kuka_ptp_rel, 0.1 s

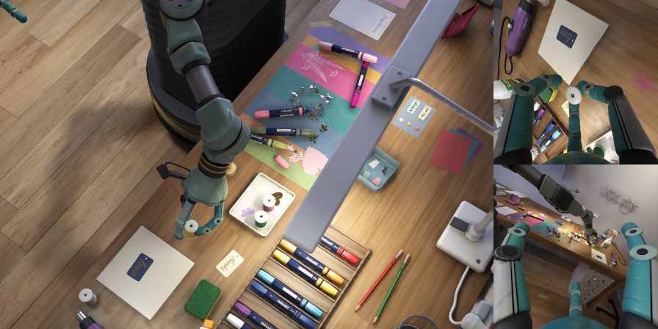R joints 91 44 -105 78 -15 75 151, 540 -89 295, -13 99 -7, 99 12 -9, 142, tips 0 -82 147, 71 41 147, -71 41 147. L joints 80 -1 97 60 -28 -74 9, 707 468 68, 60 1 -80, -38 -88 -30, 26, tips 0 12 146, 28 -16 147, -15 -12 144. Torso joints 307. Camera 1007 834 1251, -37 -27 -89, -58 81 0

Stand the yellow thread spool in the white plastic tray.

L: PTP_REL {A1 0.66, A2 -1.55, A3 0.59, A4 6.37, A5 1.04, A6 -1.53, A7 -1.47}
L: GRIP(11.1)
